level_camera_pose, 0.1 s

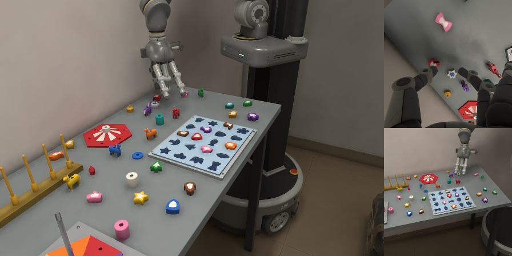R -125 409 1052, 0 100 -1, 47 -1 -88, 49, tips 0 -37 176, 30 125 157, 0 35 178, -30 123 158. Base. Camera 1278, -1 49 87, 100 2 0
R469602513500600499547499412049t500500500i500500500m500500500r500500500 B500500500

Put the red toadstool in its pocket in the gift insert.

R464605520500600500554500416050r500502498
